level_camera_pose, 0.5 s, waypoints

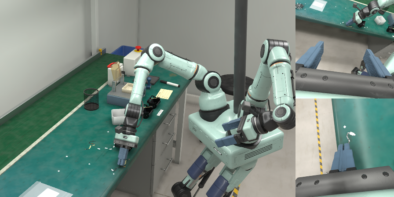R -74 995 1393, -19 82 -54, -95 0 33, 2. L 292 714 1185, -76 54 36, 38 -9 92, 94. Camera 1774, 2 44 90, 100 -4 0
R482749598481582446405500533002 L573679546424554536538491592094

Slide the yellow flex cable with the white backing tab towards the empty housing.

R484749598481582446405500533017
